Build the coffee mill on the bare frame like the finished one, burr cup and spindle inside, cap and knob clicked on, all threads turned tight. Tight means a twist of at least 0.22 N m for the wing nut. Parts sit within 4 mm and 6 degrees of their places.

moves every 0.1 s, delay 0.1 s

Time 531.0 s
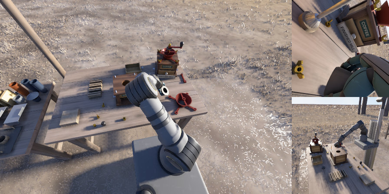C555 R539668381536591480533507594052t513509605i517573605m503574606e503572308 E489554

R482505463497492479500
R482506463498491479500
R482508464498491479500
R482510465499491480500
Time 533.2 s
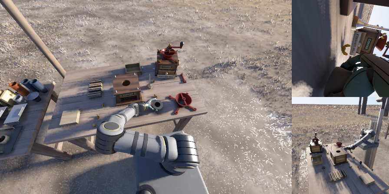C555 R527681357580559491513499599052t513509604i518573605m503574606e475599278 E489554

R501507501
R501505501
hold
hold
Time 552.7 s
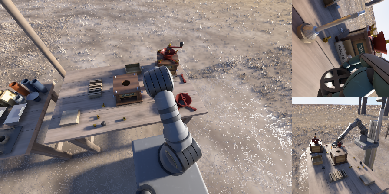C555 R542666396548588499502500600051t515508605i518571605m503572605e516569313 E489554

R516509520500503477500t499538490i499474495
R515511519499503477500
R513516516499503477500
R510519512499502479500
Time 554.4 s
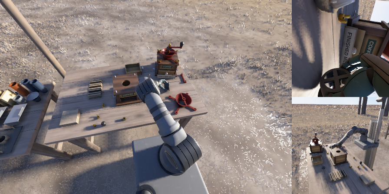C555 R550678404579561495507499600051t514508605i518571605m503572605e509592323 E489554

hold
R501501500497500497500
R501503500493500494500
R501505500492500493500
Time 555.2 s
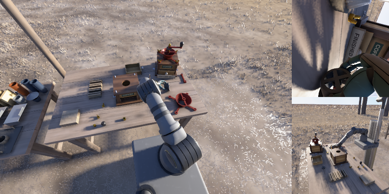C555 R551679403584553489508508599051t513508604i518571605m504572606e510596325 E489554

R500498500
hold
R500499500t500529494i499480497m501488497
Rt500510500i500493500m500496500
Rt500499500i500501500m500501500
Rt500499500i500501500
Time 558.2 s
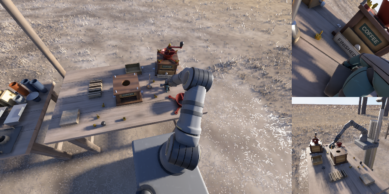C555 R551679403493600500507501600081t513492604i518585605m504586605e558577321 E489554

R504495501501500513500
R502497500501500508500
R501499500
hold
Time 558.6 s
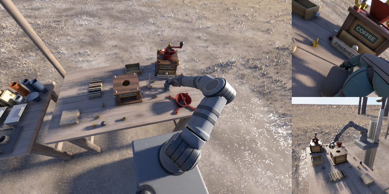C555 R552677403475597502507500600081t513492604i518585605m504586605e577585315 E489554

hold
hold
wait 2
R499501500
hold
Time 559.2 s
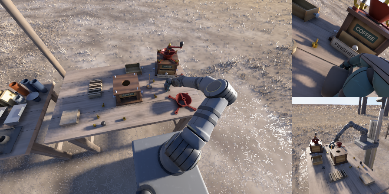C555 R552677403474597502507500600081t513492604i518585605m504586605e578586315 E489554

hold
hold
R500500501500499497500
R499501503500497495500
R499501503499497494500
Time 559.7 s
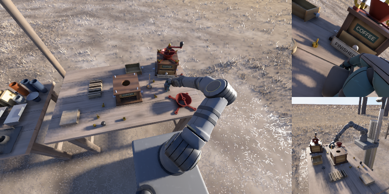C555 R552677404476597502506500600081t513492604i518585605m504586605e577585316 E489554

R499501503499497495500
hold
hold
hold
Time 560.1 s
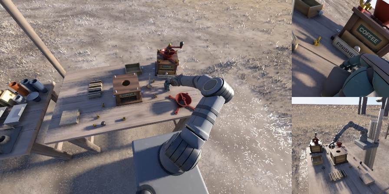C555 R551678404481598500503500600081t513492604i518585605m504586605e576585317 E489554

Rt500504500i500496500m500497500
Rt500506500i500494500m500494500
Rt500506500
Rt499505500i500495500m500494500
Rt499506500i500495500m500495500
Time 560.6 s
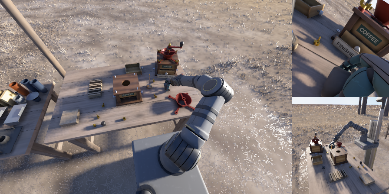C555 R551678404481598500503500600069t513499604i518579605m504581605e576585317 E489554

Rt500506500i500494500m500495500
Rt500506500i500495500m500495500
Rt500505500i500495500m500495500
Rt500505500i500499500m500495500
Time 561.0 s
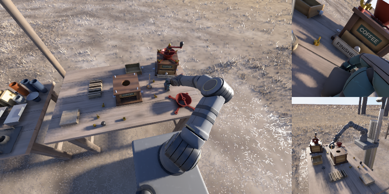C555 R551678404481598500503500600058t513504604i518574605m504575605e576585317 E489554

Rt500500501m500498500
Rt501514500i500491500m500496500
Rt502529495i500481498m500491499
R500500500t503540490i500474496m500487498
hold
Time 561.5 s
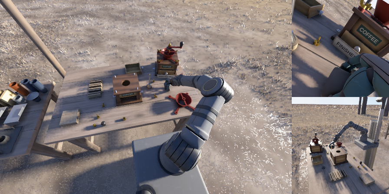C555 R551678404481598500503500600052t513508605i518572605m504573605e576585317 E489554

Rt503538489i499473495m500485497
hold
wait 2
R500495500
R500490500
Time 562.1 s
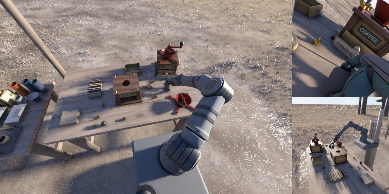C555 R551678404481598500503500600052t513508605i518572605m504572605e576585317 E489554

R500485500
R500484500
R499487500
R500493500
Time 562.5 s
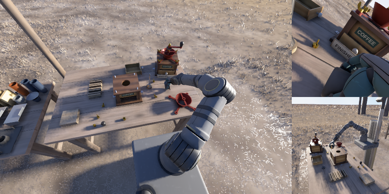C555 R551674404481598500503500600052t513508605i518572605m504572605e576583315 E489554

hold
hold
R496483496500498494500e492484497
R491469491500496488500e482468492
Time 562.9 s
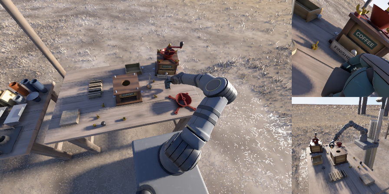C555 R551673404481598500503500600052t513508605i518572605m504572605e576582314 E489554

R480458483501493483500
R471458475501492481500
R462460471501492480500
R456464471501492479500
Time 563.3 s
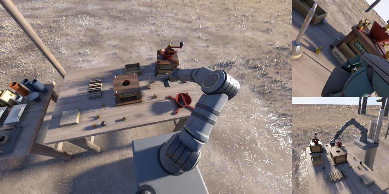C555 R545660398501600500495500600052t513508605i518572605m504572605e562565309 E489554

R451469472502492479500
R448472474503491479500
R446475476504491479500e468486488
R445477478504491479500
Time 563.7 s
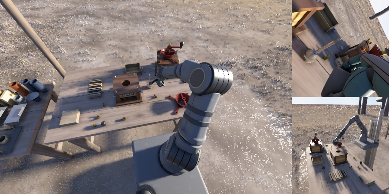C555 R528649389526596504485500599052t513508605i518572605m504572605e547556303 E489554

R444479481504492480500
R442481483505492480500
R441483486505492480500
R440485489506491480500
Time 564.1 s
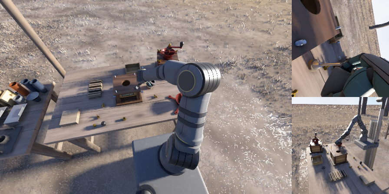C555 R512643383546588512476500597052t514508605i518572605m504572605e540555303 E489554

R440487492506491480500
R439490494507491481500
R439493498508491481500t500538490
R439496501508491481500
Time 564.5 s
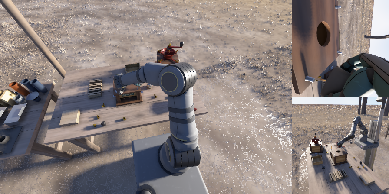C555 R491638381564573523465500594052t514508605i518572605m504572605e528560309 E489554

R441501506509492481500e452540516
R445507509509492482500
R458514510508493485500
R473520508506494489500
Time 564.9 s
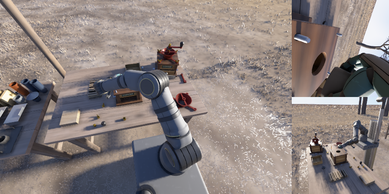C555 R470638383576554537456500590052t513508605i518572605m504572605e512573315 E489554

R488522505
R497522503502498498500
R500515501
hold
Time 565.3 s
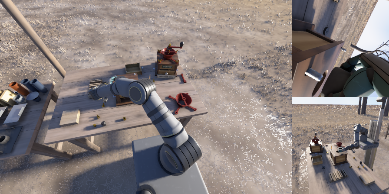C555 R463645385579544543452500588052t513508605i518572605m504572605e503583316 E489554

hold
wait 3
R502498500
hold
R503497500
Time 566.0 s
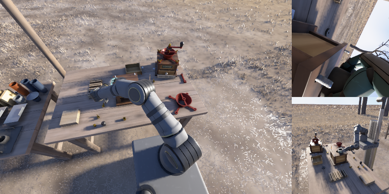C555 R463647385578544544451500587052t513508605i518572605m504572605e503584316 E489554

hold
R501498500
hold
hold
